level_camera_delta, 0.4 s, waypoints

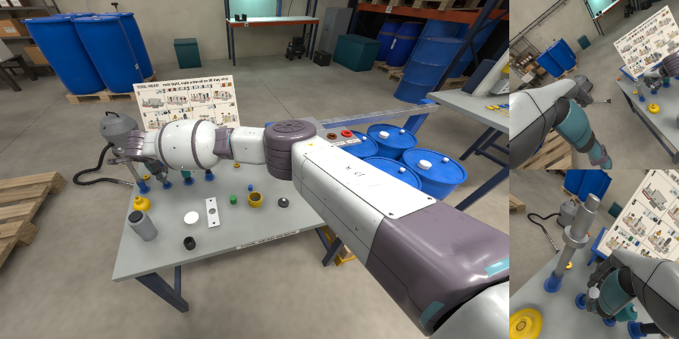R -392 571 565, 0 100 -1, -27 1 96, 24, tips 21 33 153, 34 75 155, 9 79 154. L -649 213 267, 0 100 1, 25 1 -97, 119, tips 21 14 152, 30 -130 154, 6 -130 154. Base. Head -14 44. Camera 646, 0 69 72, 100 0 0

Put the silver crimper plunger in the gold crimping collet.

R500492500500500500484t502517496i499489497m500493497 L500500500t500500500 B500500500
